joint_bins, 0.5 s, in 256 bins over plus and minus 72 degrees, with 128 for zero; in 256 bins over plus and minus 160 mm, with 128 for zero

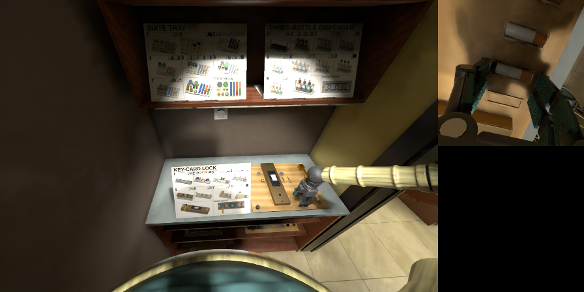R joints 114 69 26 109 -96 -49 -53, 570 -514 32, 0 0 -100, -100 0 0, 64. Torso joints 837. Base. Camera 135 -5 845, 76 -3 -65, -5 -100 0

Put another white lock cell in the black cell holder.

128 128 128 128 128 128 128 92 128 128 128 128
